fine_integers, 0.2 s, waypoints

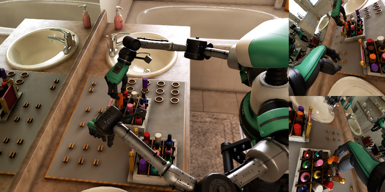R 621 -104 155, 0 0 -100, 54 84 0, 17, tips 15 29 124, 24 62 125, 7 61 125, -10 43 56, -22 42 51. L 600 197 204, 0 -1 -100, -50 87 -1, 14, tips 15 -32 124, 24 -61 125, 6 -61 126, -10 -40 66, -21 -40 59. Base. Camera 391 873 972, 10 -76 -64, -99 -12 -1
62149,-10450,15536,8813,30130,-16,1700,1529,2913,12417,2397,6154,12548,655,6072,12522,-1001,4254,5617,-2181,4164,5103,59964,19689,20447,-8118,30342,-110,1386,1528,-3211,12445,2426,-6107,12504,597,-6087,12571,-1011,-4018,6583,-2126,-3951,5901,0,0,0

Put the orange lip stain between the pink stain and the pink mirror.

62198,-10718,10480,8815,30129,-19,315,1718,4569,11895,2221,5219,12248,606,5357,12173,-1030,4194,5625,-2103,4078,5187,59998,19639,20467,-8117,30341,-111,1441,1529,-3220,12445,2425,-6113,12503,594,-6081,12573,-1014,-4018,6416,-2098,-3931,5733,-8,9,2
